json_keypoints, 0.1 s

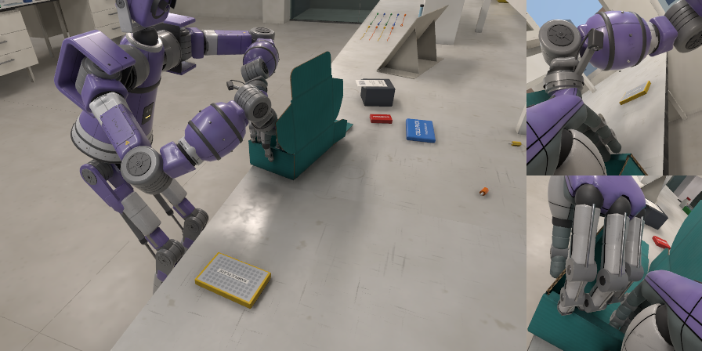R 511 -65 956, 0 -1 -100, 32 95 -1, 17, tips 16 32 123, 21 61 123, 4 67 123, -12 67 122. L 439 -33 987, 18 -36 -92, -38 83 -40, 40, tips 14 -18 124, 21 -74 126, 4 -72 125, -12 -75 122. Base. Camera 808 -912 1479, -31 78 -55, 94 35 -2
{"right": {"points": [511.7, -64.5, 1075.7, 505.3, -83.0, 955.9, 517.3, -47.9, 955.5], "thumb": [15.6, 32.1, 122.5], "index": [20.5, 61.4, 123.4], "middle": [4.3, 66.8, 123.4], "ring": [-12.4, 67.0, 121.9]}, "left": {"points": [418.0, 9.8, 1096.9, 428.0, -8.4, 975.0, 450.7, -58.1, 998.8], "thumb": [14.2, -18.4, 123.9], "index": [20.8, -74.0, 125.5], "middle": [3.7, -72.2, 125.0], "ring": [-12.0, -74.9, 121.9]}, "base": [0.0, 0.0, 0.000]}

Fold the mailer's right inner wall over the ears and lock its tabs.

{"right": {"points": [512.1, -65.6, 1076.2, 508.3, -75.7, 956.3, 514.8, -56.7, 956.2], "thumb": [19.8, 64.7, 106.3], "index": [20.2, 42.4, 115.9], "middle": [4.1, 55.6, 120.4], "ring": [-12.4, 62.6, 121.9]}, "left": {"points": [419.1, 6.7, 1087.0, 426.6, -9.7, 964.9, 449.1, -58.4, 986.5], "thumb": [14.2, -19.4, 123.9], "index": [20.8, -73.7, 125.5], "middle": [4.5, -70.5, 126.7], "ring": [-12.1, -74.8, 121.9]}, "base": [-0.1, 0.0, 0.000]}
